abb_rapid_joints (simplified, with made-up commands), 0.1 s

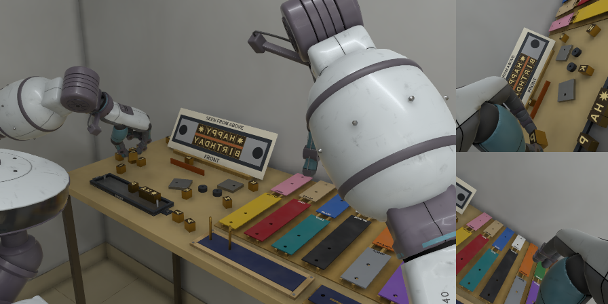R joints 163 62 -62 109 -88 110 -133, 650 -320 286, 0 0 -100, 100 0 0, 119, tips 21 -14 152, 30 130 154, 6 130 155. L joints 149 66 -69 128 70 -94 29, 705 293 111, 21 38 -90, -93 36 -7, 8, tips 22 -38 153, 24 -77 155, 9 -55 78. Torso joints 78. Base. Camera 24 -616 562, 71 59 -38, 64 -77 1
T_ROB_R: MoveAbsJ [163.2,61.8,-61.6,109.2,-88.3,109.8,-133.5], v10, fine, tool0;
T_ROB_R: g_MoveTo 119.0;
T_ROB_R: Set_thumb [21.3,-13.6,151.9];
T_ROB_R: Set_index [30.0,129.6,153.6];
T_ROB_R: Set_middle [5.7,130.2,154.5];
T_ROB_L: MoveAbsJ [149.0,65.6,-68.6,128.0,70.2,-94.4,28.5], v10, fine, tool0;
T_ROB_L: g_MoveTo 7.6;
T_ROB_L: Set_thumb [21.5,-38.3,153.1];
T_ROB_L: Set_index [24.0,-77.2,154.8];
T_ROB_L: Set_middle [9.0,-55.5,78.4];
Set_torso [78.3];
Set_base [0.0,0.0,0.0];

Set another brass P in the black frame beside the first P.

T_ROB_R: MoveAbsJ [163.2,61.8,-61.7,109.3,-88.3,109.8,-133.4], v10, fine, tool0;
T_ROB_L: MoveAbsJ [149.7,60.6,-72.6,131.3,65.0,-109.2,48.1], v200, fine, tool0;
T_ROB_L: g_MoveTo 0.0;
T_ROB_L: Set_thumb [22.7,-49.1,150.4];
T_ROB_L: Set_index [25.4,-66.4,151.8];
T_ROB_L: Set_middle [9.0,-54.7,79.0];
Set_torso [79.2];
Set_base [-0.1,0.1,0.0];
